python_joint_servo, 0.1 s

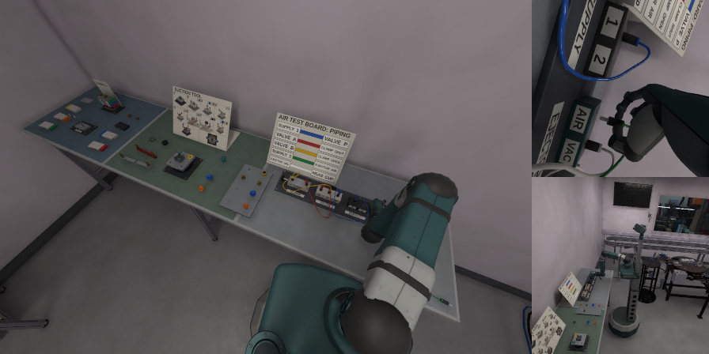R joints 21 78 104 -80 -68, 596 -230 940, 49 -78 -39, 87 46 16, 2, tips 17 33 107, 24 55 108, 6 45 62. Torso joints 858. Base. Head 18 55. Camera 9 195 1799, 55 18 -82, 31 -95 0
arm.servo_j([0.361, 1.366, 1.823, -1.400, -1.189])
arm.gripper.move(0.002)
arm.move_thumb(0.017, 0.033, 0.107)
arm.move_index(0.024, 0.055, 0.108)
arm.move_middle(0.006, 0.045, 0.062)
torso.move(0.858)
base.move(0.000, 0.000, 0.000)
head.move(0.313, 0.958)

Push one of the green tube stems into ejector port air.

arm.servo_j([0.362, 1.388, 1.786, -1.386, -1.189])
arm.gripper.move(0.000)
arm.move_thumb(0.020, 0.042, 0.102)
arm.move_index(0.021, 0.045, 0.101)
